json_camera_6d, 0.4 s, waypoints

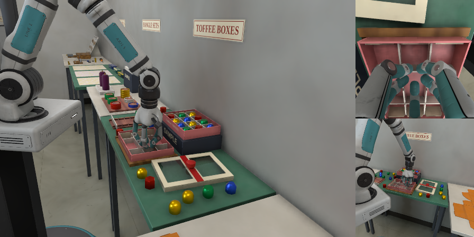R -113 92 987, -7 92 40, -86 -26 44, 22, tips 0 -19 147, 18 -6 147, 11 15 147, -11 15 147, -18 -6 147. Base. Camera 473, 3 -94 -34
{"arm": {"position": [-0.113, 0.092, 0.987], "rotation": [-0.506, 0.310, -0.805, -0.860, -0.256, 0.442], "gripper": 0.022, "thumb": [0.000, -0.019, 0.147], "index": [0.018, -0.006, 0.147], "middle": [0.011, 0.015, 0.147], "ring": [-0.011, 0.015, 0.147], "little": [-0.018, -0.006, 0.147]}, "base": [0.000, 0.000, 0.000]}

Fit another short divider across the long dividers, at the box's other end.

{"arm": {"position": [-0.108, 0.092, 0.977], "rotation": [-0.505, 0.286, -0.814, -0.862, -0.201, 0.465], "gripper": 0.023, "thumb": [0.000, -0.019, 0.147], "index": [0.018, -0.006, 0.147], "middle": [0.012, 0.016, 0.147], "ring": [-0.011, 0.015, 0.147], "little": [-0.018, -0.006, 0.147]}, "base": [0.000, 0.000, 0.000]}
